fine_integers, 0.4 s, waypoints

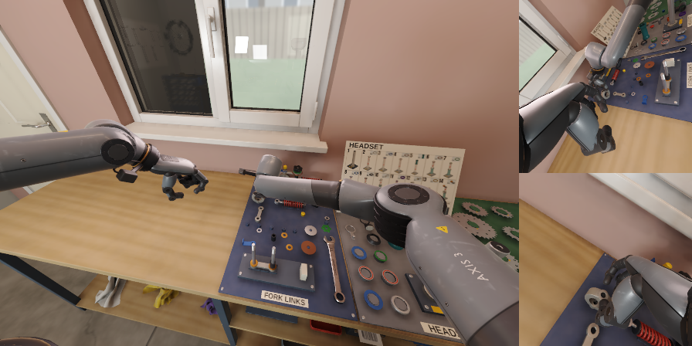R 701 102 65, -4 17 -98, 100 1 -3, 16, tips 17 24 108, 26 68 109, 6 44 75, -13 40 67. L 470 266 232, 0 -1 -100, -73 68 -1, 13, tips 17 -25 108, 26 -67 109, 6 -44 75, -13 -40 67. Base. Camera 137 13 568, 81 12 -58, 15 -99 0
70106,10182,6513,-21047,-21247,-1471,1569,1710,2391,10760,2592,6848,10946,560,4373,7468,-1310,4013,6652,46956,26630,23235,12483,-28818,162,1324,1702,-2542,10797,2575,-6671,10931,560,-4360,7497,-1311,-4025,6664,0,0,0

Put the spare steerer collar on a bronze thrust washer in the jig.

70009,10052,6020,-21265,-21118,-1602,1579,1716,2371,10761,2564,6855,10941,560,4348,7434,-1320,4003,6652,46935,26642,23233,12480,-28817,165,1337,1693,-2550,10804,2584,-6665,10935,560,-4426,7476,-1313,-4025,6675,-2,0,-2
